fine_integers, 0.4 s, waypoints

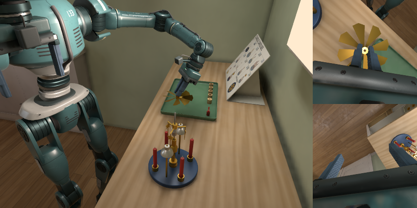R 362 -229 404, 0 0 -100, 0 100 0, 110. L 433 296 152, -32 -34 -89, -73 69 0, 14. Base. Camera 815 -423 598, -48 70 -53, 83 56 -1
36178,-22878,40397,-5,-31416,-10,11000,43320,29569,15176,10644,-24643,2577,1396,0,0,0

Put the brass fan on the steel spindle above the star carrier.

36154,-22878,40390,-2,-31419,-11,11000,49635,17064,23894,13261,-23490,3278,0,-3,-8,-2
